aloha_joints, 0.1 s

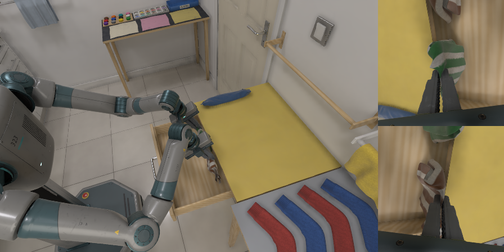R joints 55 20 -52 92 34 -95 -41, 746 -123 815, 44 -1 -90, 90 0 44, 4. L joints 49 7 -40 88 20 -101 -50, 747 58 816, 44 -1 -90, -90 1 -44, 6. Torso joints 648. Base. Camera 582 -583 1641, 12 63 -77, 95 -29 -9
[0.856, 0.115, -0.696, 1.539, 0.348, -1.769, -0.880, 0.04, 0.958, 0.354, -0.906, 1.609, 0.599, -1.663, -0.713, 0.03, 0.648, 0.000, 0.000, 0.000]

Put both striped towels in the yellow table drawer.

[0.805, 0.123, -0.702, 1.574, 0.358, -1.798, -0.862, 0.04, 0.913, 0.364, -0.913, 1.644, 0.613, -1.686, -0.691, 0.04, 0.648, 0.000, 0.000, 0.000]
